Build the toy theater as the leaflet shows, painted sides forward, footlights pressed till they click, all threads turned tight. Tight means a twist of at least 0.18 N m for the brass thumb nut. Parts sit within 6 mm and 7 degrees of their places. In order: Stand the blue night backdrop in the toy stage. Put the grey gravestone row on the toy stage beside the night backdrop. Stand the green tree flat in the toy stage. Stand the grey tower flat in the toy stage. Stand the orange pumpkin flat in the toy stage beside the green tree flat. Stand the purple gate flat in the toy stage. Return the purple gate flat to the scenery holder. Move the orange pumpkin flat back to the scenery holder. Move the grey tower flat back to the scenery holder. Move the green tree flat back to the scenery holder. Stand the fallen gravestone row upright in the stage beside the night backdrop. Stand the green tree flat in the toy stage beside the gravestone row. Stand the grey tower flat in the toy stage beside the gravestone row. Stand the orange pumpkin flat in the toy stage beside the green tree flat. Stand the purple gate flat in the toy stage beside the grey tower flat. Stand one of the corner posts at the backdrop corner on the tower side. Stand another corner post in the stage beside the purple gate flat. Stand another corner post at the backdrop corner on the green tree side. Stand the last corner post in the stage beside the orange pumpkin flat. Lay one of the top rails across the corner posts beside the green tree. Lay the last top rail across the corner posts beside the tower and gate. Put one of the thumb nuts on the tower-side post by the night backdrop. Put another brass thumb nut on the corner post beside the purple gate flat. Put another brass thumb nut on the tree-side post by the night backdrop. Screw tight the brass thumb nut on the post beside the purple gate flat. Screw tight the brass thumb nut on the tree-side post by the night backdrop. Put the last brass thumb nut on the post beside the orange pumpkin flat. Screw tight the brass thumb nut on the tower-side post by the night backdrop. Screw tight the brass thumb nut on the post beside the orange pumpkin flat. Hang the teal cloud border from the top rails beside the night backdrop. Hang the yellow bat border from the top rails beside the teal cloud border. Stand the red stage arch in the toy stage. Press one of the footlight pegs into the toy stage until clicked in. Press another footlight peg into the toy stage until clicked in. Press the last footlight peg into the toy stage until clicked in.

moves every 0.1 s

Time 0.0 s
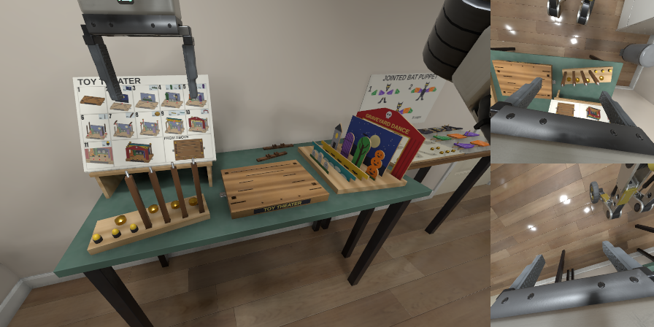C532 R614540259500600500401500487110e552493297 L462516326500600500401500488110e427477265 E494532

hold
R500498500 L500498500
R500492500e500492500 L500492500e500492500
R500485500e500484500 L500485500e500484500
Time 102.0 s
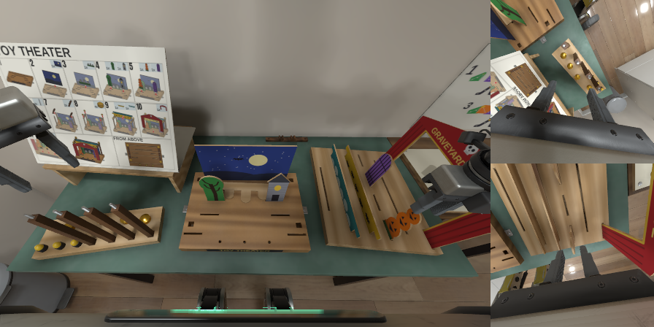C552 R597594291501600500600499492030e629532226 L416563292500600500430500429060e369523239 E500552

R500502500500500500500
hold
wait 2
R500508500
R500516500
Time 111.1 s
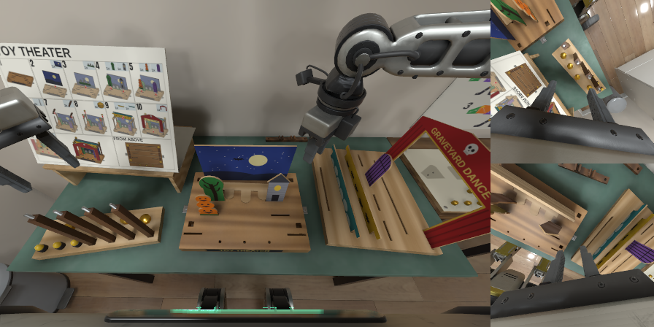C552 R539578317500600500576500565030e605514287 L416564292500600500430500429060e369523239 E500552

R552505512500519499500
R552506512500519499500e524505472
R551507512500519500500e520505474
R551507513501519500500e517507476
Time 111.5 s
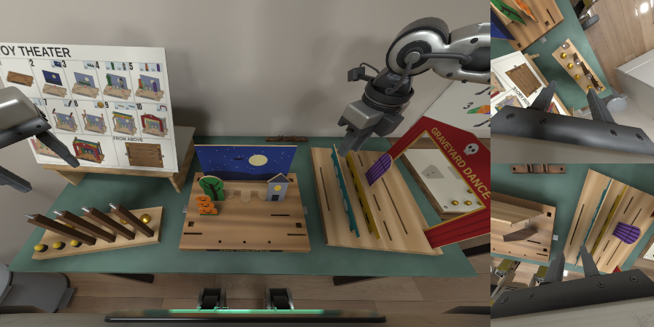C552 R562580322500600500591501541030e616517275 L416564292500600500430500429060e369523239 E500552

R552510513500519499500e514508479
R551512513500519499500e511508482
R550512512500519500500e508507486
R549514512500518500500
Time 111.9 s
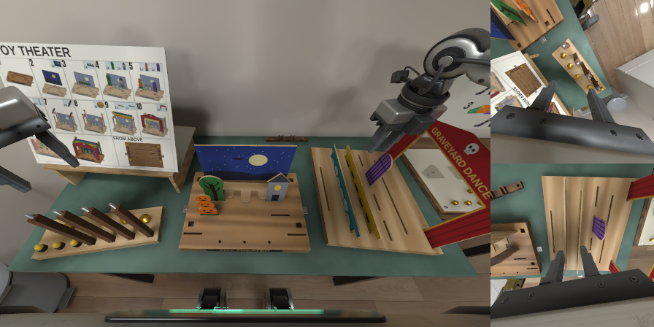C552 R584584328500600500599501513030e621520266 L416563292500600500430500429060e369523239 E500552

R546517511500517499500
R535518508501513499500
R522515506501508499500
R511511503500504500500
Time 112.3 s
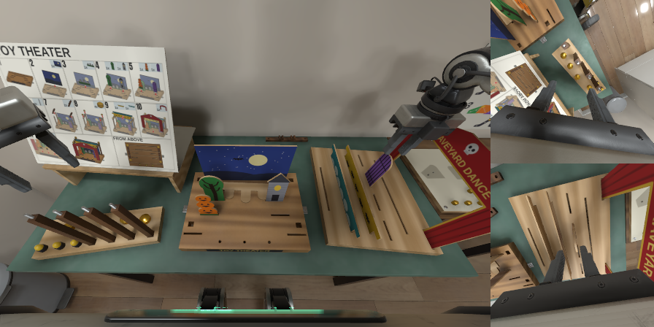C552 R599592332500600500600500494030e622523264 L416563292500600500430500429060e369523239 E500552

R504507501
R501504500
hold
hold
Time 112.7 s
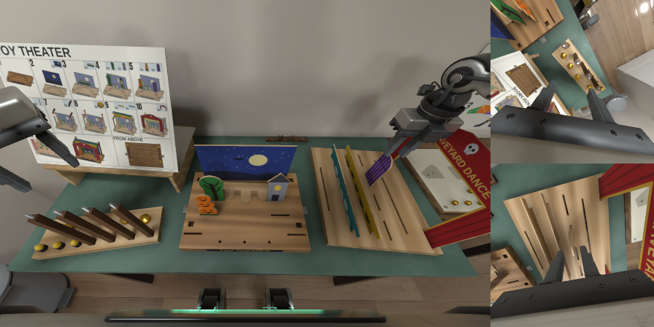C552 R601594332500600500600500492030e622524265 L416563292500600500430500429060e369523239 E500552

hold
hold
R500507500
R500515500
R500520500
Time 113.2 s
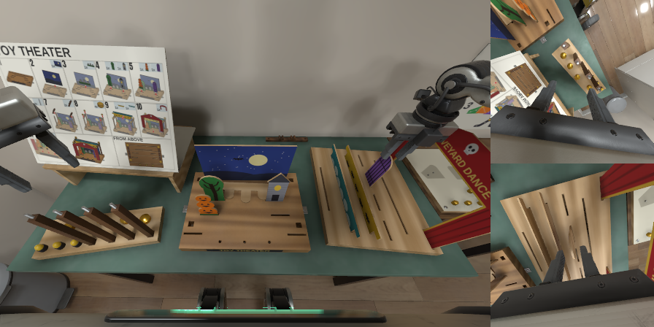C552 R601598332500600500600500492030e622525265 L416563292500600500430500429060e369523239 E500552

R500521500
R500518500
R500513500
R500507500
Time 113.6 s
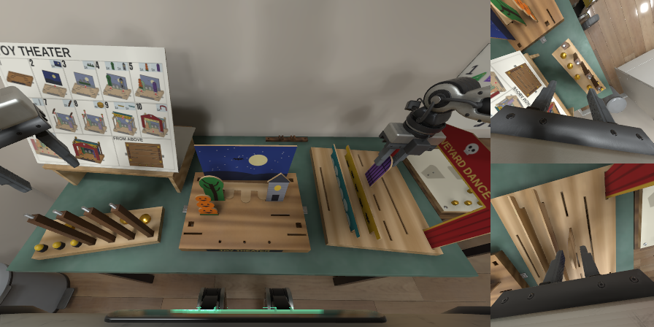C552 R601605332500600500600500493030e621527267 L416563292500600500430500429060e369523239 E500552

hold
hold
R500500500500501499470
hold
R500500500500500500500
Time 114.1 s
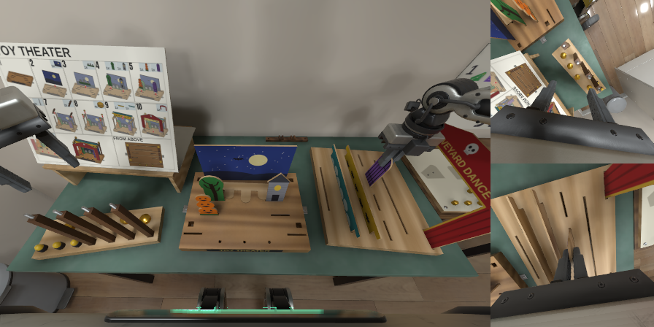C552 R601605332501600500600499492003e621527267 L416563292500600500430500429060e369523239 E500552

hold
hold
hold
R500491500
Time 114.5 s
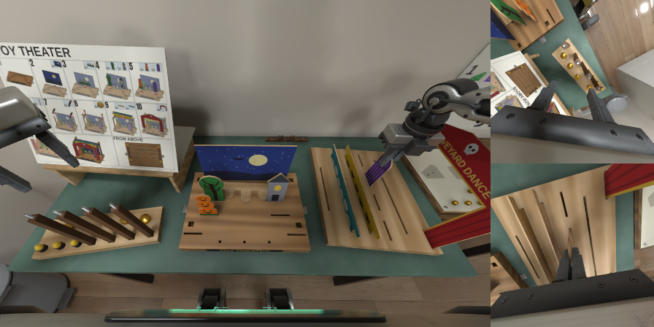C552 R601605332500600500600500492003e621527267 L416563292500600500430500429060e369523239 E500552

R499481500
R497471499500499500500
R493467497500496500500
R480468492500487500500e502489494
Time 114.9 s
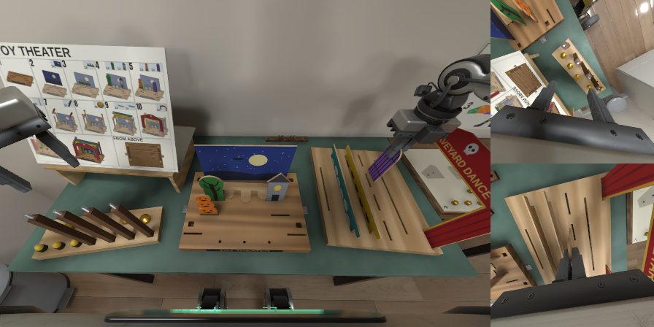C552 R598592331500600500600500497003e622524264 L416563292500600500430500429060e369523239 E500552

R466473486500479500500e500488498
R456480482500473500500
R451487480499470500500
R450492480499469501500
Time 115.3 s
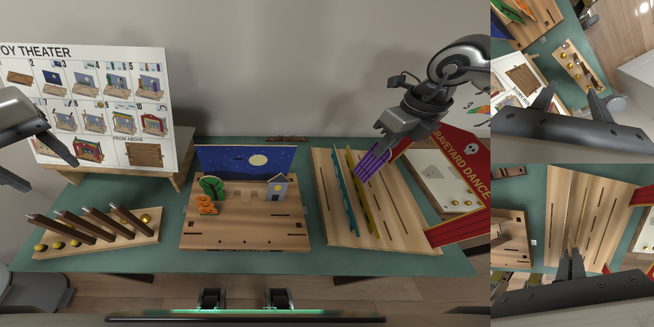C552 R579584323501600500593499537003e622521265 L416563292500600500430500429060e369523240 E500552

R449495480499469501500
R449498479499469501500
R449501479500469500500
R449504480500469500500e482493527
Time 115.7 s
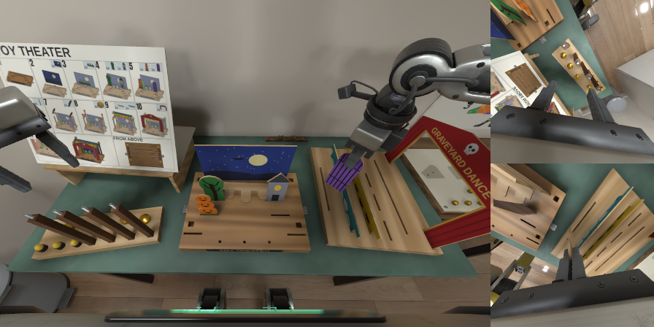C552 R557584314501600500566499575003e617519273 L416563292500600500430500429060e369523240 E500552

R449505480500469501500
R450507480500469501500
R451510480499470500500
R453514481499471500500
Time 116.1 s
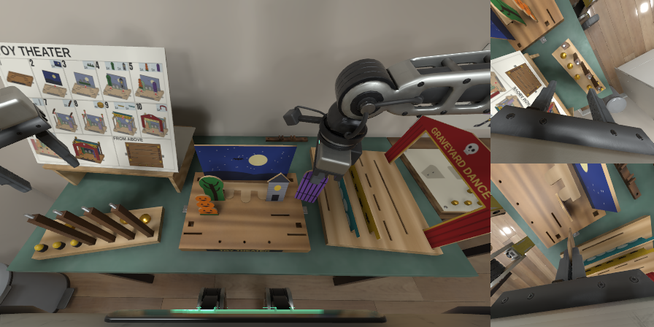C552 R536588305501600500526500597003e606518286 L416563292500600500430500429060e369523240 E500552

R457517482500474501500
R469518487500481501500e473506521
R482516493500489501500
R492511497500495501500
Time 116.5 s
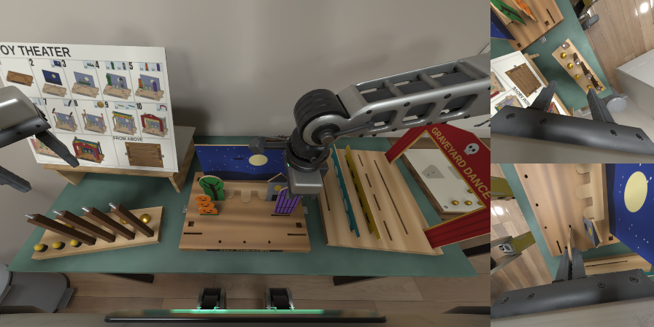C552 R524595300500600500501500600003e594520296 L416563292500600500430500429060e369523239 E500552

R497507499500498500500
hold
hold
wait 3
R500501500
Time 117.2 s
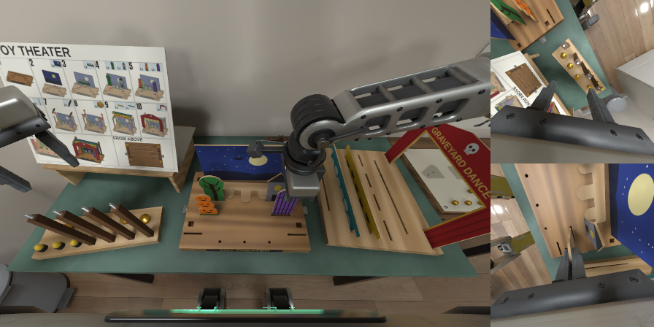C552 R524596300500600500500500600003e593521297 L416563292500600500430500429060e369523239 E500552

R500503501
R500506501
R500506500
R500506500
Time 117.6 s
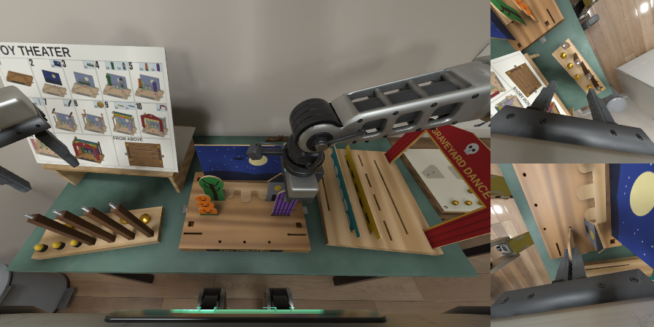C552 R524598300500600500500500600003e593522297 L416563292500600500430500429060e369523239 E500552

R500506500
R500506500
R500505500
R500505500
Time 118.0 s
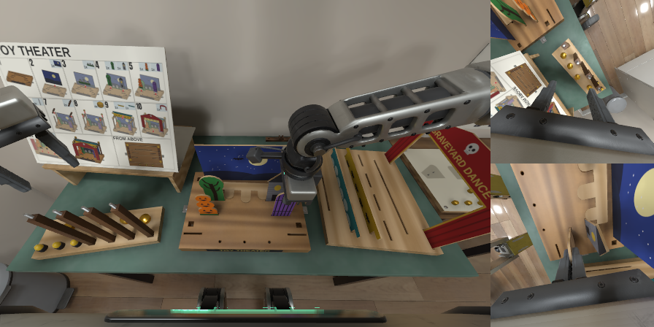C552 R524600300500600500500500600003e592524297 L416563292500600500430500429060e369523239 E500552

R500506500
R500506500
R500504500
hold
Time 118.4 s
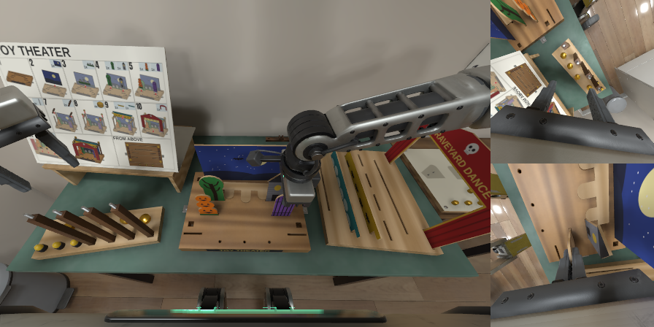C552 R524603300500600500500500600003e592525298 L416563292500600500430500429060e369523239 E500552

hold
R500499500
R500492500
R500483500
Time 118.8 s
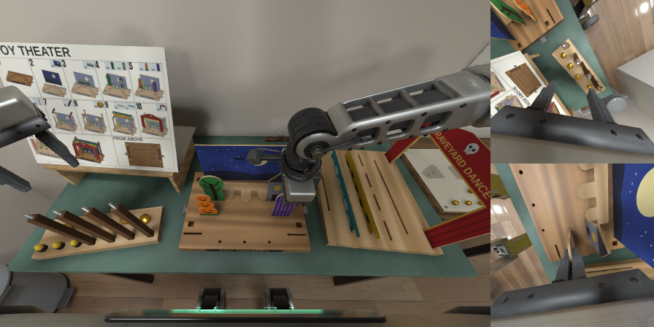C552 R524600300500600500500500600003e592524297 L416563292500600500430500429060e369523239 E500552

R501476501500501500500
R505473502500503500500
R516474506500510500500
R528477511500517500500e527486479
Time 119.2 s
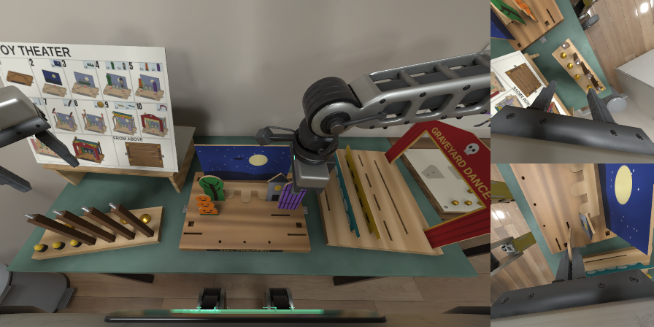C552 R528589302500600500510500599003e597519294 L416563292500600500430500429060e370523239 E500552

R539482516500523500500
R545487518500528500500
R547491519500529500500
R547493519500529499500
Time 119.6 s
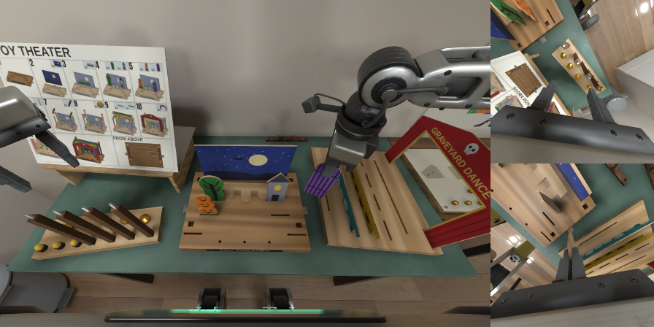C552 R547584310500600500549500587003e611517281 L416563292500600500430500429060e369523239 E500552

R548495520500529499500
R548498520500530499500
R548500519500530500500e514502477
R548502519500529499500
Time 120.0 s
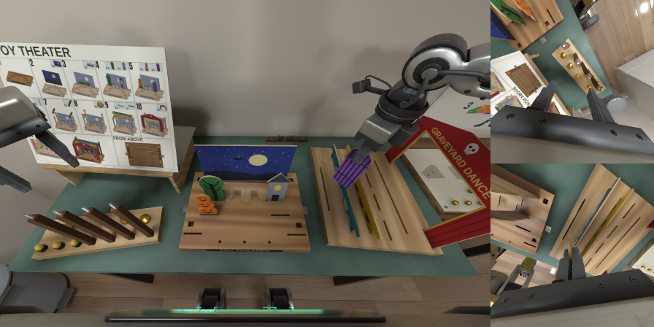C552 R568583319500600500582501557003e619519270 L416563292500600500430500429060e369523239 E500552

R548504520500529499500
R548507519500529499500
R547510519501529500500
R545513518501528500500
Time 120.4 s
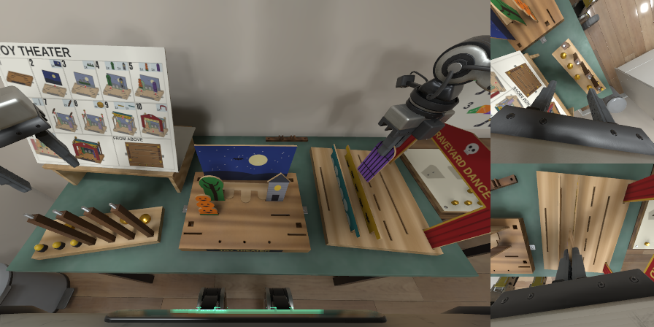C552 R589587327500600500599500517003e622522264 L416563292500600500430500429060e369523239 E500552

R540520516500524499500
R533524514500520499500
R520522508500512499500
R508517503501505500500
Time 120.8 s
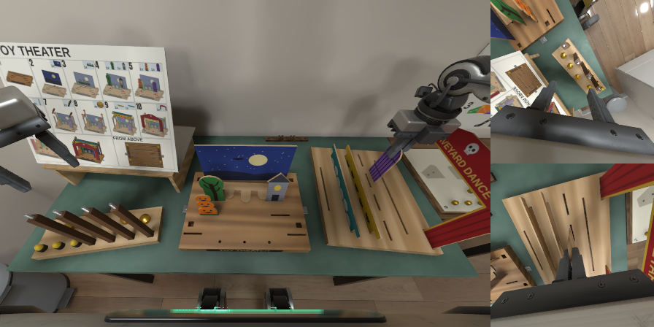C552 R601596332500600499600500492003e622524265 L416563292500600500430500429060e369523239 E500552

R501511501e499500502
R500506501
hold
hold
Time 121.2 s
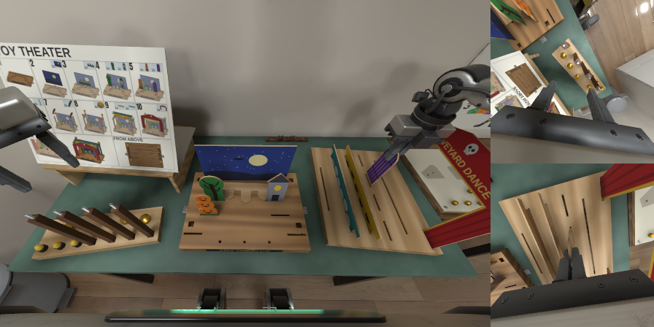C552 R601598332500600500600500492003e622525265 L416564292500600500430500429060e369523239 E500552

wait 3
R500501500
R500504500
R500506500
R500506500
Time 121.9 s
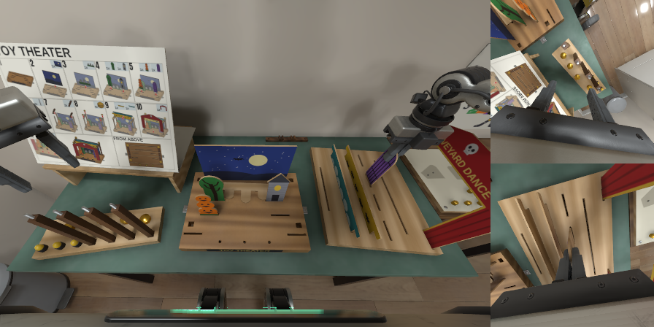C552 R601600332500600500600500492003e622525266 L416563292500600500430500429060e369523239 E500552

R501506500
R501506500
R500506500
R500505500
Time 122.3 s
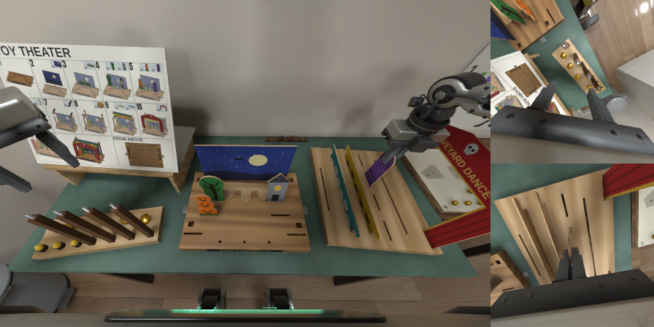C552 R601602332500600500600500492003e621526266 L416563292500600500430500429060e369523239 E500552

R500505500
R500506500
R500506500
hold
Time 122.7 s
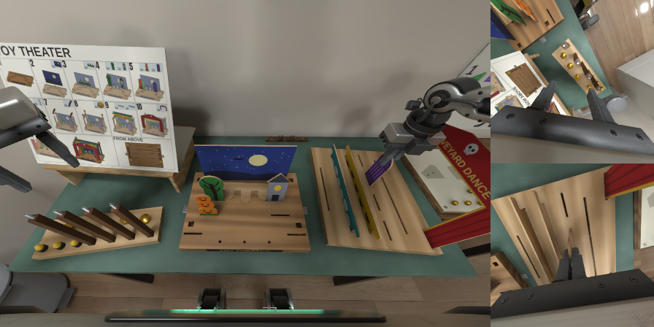C552 R601605332500600500600500492003e621527267 L416563292500600500430500429060e369523239 E500552

hold
hold
R500500500500500500521
hold
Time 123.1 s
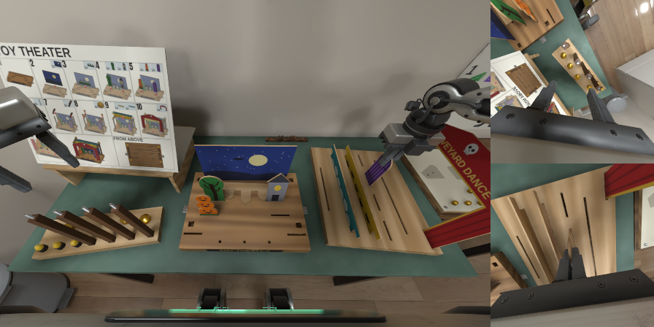C552 R601605332500600500600500492018e621527267 L416563292500600500430500429060e369523239 E500552

hold
hold
R500497500
R500488500
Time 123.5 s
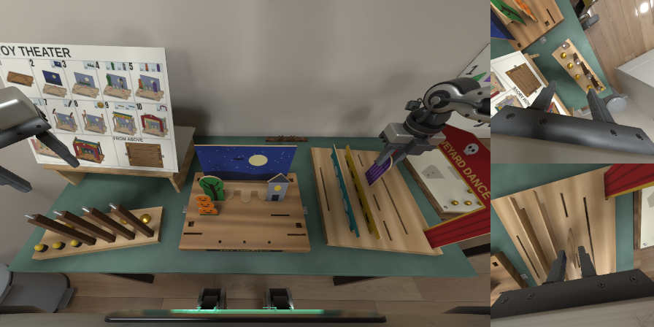C552 R601604332500600500600500492024e621526267 L416563292500600500430500429060e369523239 E500552

R498478499
R493473498500498500500
R484472496500494500506
R470474493499488500500
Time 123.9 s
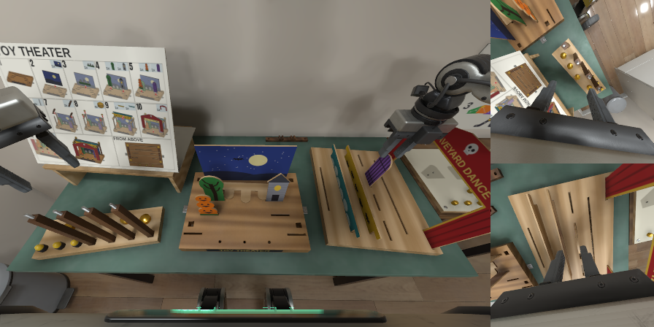C552 R596592331500600500600500498030e622524265 L416563292500600500430500429060e369523239 E500552

R458478490499484500500
R451484489500482500500e493490512
R449488488500482500500
R449490487500481500500
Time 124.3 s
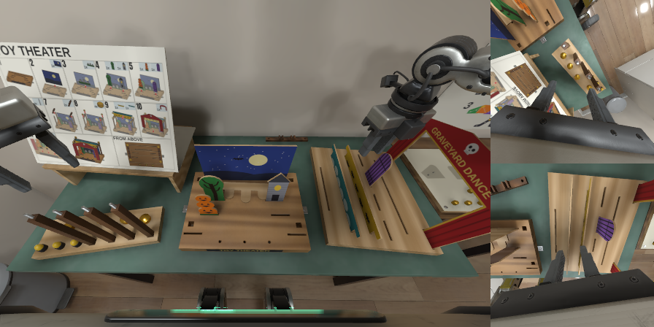C552 R575585326501600500597499525030e620520269 L416563292500600500430500429060e369523239 E500552

R448492487499481500500
R448494487499481500500
R448496488500481501500
R448497488500481501500e477491527
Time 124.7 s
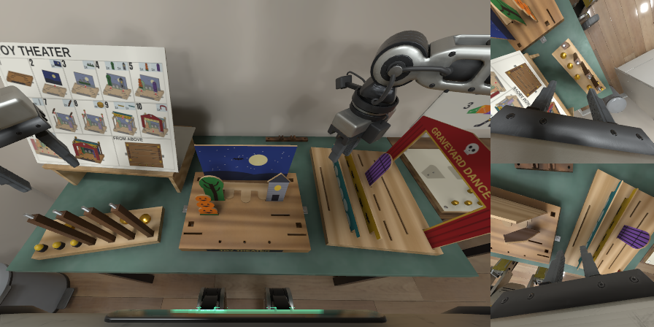C552 R552583320500600500586500552030e613518279 L416563292500600500430500429060e369523240 E500552

R448497488500481501500
R448497487500481500500
R448499487500481500500
R448500488500480501500
